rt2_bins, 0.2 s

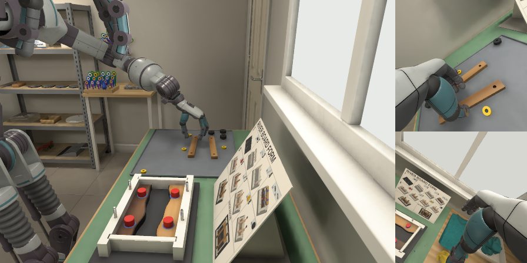R 497 -461 532, 0 0 -100, 100 0 0, 119, tips 21 -14 152, 30 130 154, 6 130 155. L 615 347 69, 0 0 -100, -100 5 0, 43, tips 21 -26 153, 34 -89 155, 9 -90 154. Base. Camera 699 -873 561, -5 93 -36, 100 5 -1

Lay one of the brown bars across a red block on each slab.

0 128 128 128 128 128 128 0 128 128 128 128 128 128 128 128 128 128 128 121 128 128 130 164 128 128 128 128 128 128 128 128 128 128 128 128
